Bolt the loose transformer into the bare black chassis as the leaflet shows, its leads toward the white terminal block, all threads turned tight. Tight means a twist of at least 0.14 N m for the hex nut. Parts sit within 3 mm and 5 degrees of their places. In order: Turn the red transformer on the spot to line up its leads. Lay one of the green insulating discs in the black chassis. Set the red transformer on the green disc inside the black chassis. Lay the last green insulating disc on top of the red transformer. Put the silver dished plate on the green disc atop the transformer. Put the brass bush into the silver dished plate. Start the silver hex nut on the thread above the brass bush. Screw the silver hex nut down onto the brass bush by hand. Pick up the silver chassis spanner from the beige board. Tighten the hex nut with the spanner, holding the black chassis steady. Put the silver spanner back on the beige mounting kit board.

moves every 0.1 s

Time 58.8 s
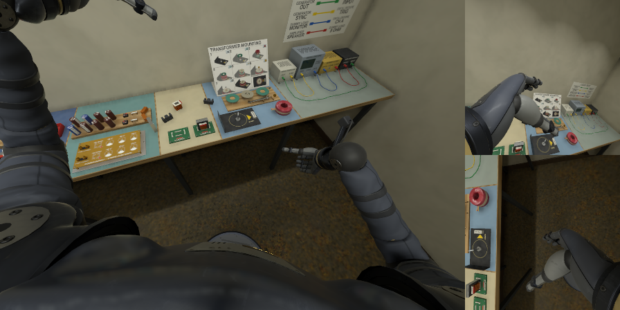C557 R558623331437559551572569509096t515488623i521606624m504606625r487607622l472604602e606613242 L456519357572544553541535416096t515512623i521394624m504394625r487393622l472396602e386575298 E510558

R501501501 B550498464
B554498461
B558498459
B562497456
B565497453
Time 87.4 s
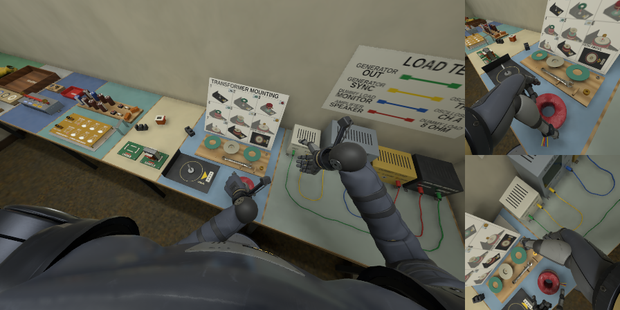C557 R558623331437559551572569509039t575552604i521606624m504606625r487607622l471604602e606613242 L512657316535588531566500425076t516514622i516393623m506453585r490457584l477453592e445631238 E510557

Rt515504487 Lt501497502m501506486r502508473l504522461
Rt508503492 Lt499499500m500502494r500501491l501501482
Lm500501495r500500495l501500495
Rt501501499 Lr500500498l500499497
Rt501502499 Ll500500498
Rt501502498 Ll500500498
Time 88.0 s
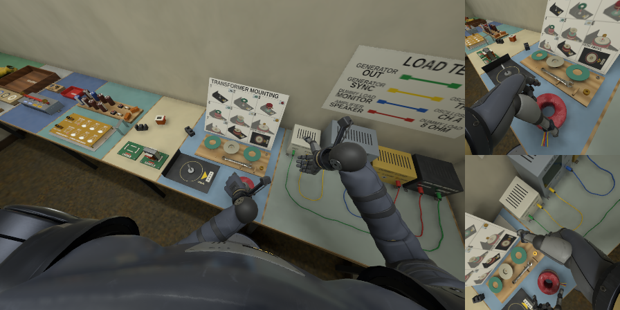C557 R558623331437559551572569509035t586556594i521606624m504606625r487607622l471603603e606613242 L512657316535588531566501425072t515512623i516394624m506457574r490460567l478461561e445631238 E510557

Rt501503497
Rt502503496
Rt501503496
R499500500t500503497 L499500502
R495503497 L493502512500501499500e492501510
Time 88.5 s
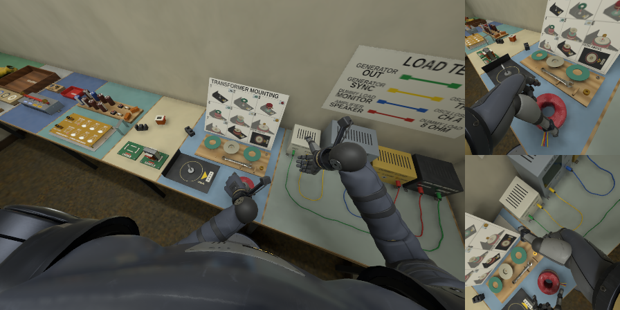C557 R557623331437559551572569509030t588561588i521606624m504606625r487607622l471603603e606613242 L512657316535588531566501425072t515512623i516394624m506457574r490460567l479461560e445631238 E510557

R490506494t499501499 L486504524500502498500e479501526
R484508491t499501500 L479506536501504498500e468500538
R479510489500499500500t499501500 L474507543501505498500e466497537
R477513487t499501500 L472507546501505498500e470494531
R477513486 L473507546501506498500
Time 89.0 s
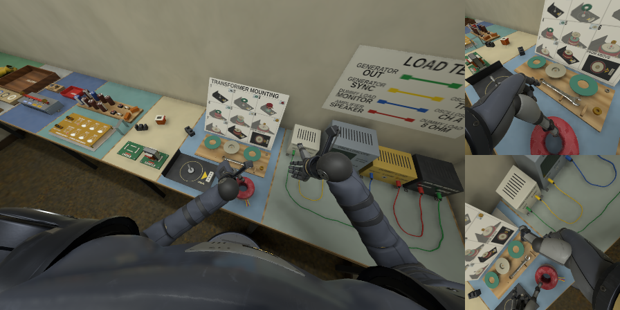C557 R549628325437559551572569510029t586562588i521606624m504606625r487607622l471603603e603617239 L501660335540587530561499420072t515512623i516394624m506457574r490460567l479461560e431630255 E510557

R476513486t499501500 L473507545501506498500
R476513486500499500500 L473507545502505498500
R476513486t499500500 L473508546502505498500e478489526
R476513487t500499500 L472508546501506498500
R476513486 L472507546501505498500
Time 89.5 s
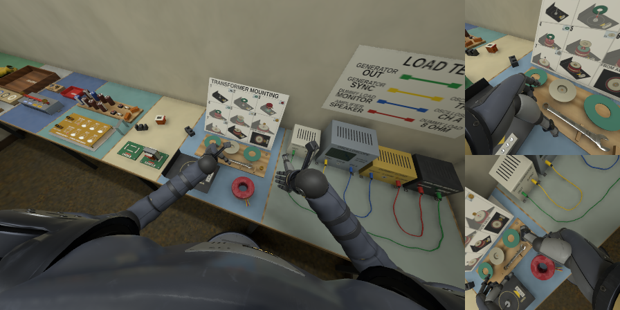C557 R536635318436559550572569510028t585563587i521606624m504606625r487607622l471603603e595622235 L486664360547584527551499414072t515512623i516394624m506457574r490460567l479461560e418624269 E510558

R477513486500499500500 L473507546501505498500
R479512487e490505493 L474507545501505498500
R482510489t500499500e492504495 L475507543502505498500
R486508492 L479507536502504498500
R490505495 L484505526501503499500
